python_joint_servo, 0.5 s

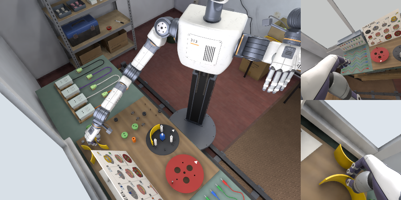R joints 28 28 -15 64 15 -55 29, 650 -421 68, 0 0 -100, 92 -40 0, 0, tips 15 40 124, 24 52 125, 6 53 125, -10 40 63, -21 39 57. L joints 129 88 -58 143 119 -110 60, 250 300 568, 0 0 -100, -100 0 0, 96, tips 15 12 123, 21 -106 124, 4 -106 125, -13 -107 122, -28 -104 102. Torso joints 826. Base. Camera 908 164 1177, -49 -32 -81, -46 89 -7
right.servo_j([0.492, 0.494, -0.266, 1.117, 0.254, -0.960, 0.514])
right.gripper.move(0.000)
right.move_thumb(0.015, 0.040, 0.124)
right.move_index(0.024, 0.052, 0.125)
right.move_middle(0.006, 0.053, 0.125)
right.move_ring(-0.010, 0.040, 0.063)
right.move_little(-0.021, 0.039, 0.057)
left.servo_j([2.249, 1.541, -1.006, 2.500, 2.070, -1.914, 1.047])
left.gripper.move(0.096)
left.move_thumb(0.015, 0.012, 0.123)
left.move_index(0.021, -0.106, 0.124)
left.move_middle(0.004, -0.106, 0.125)
left.move_ring(-0.013, -0.107, 0.122)
left.move_little(-0.028, -0.104, 0.102)
torso.move(0.826)
base.move(0.000, 0.000, 0.000)

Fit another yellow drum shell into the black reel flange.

right.servo_j([0.405, 0.530, -0.286, 1.435, 0.319, -1.120, 0.463])
right.move_thumb(0.017, 0.059, 0.116)
right.move_index(0.021, 0.042, 0.121)
right.move_middle(0.005, 0.045, 0.120)
right.move_ring(-0.010, 0.040, 0.058)
right.move_little(-0.021, 0.039, 0.053)
left.servo_j([2.249, 1.542, -1.007, 2.499, 2.069, -1.913, 1.046])
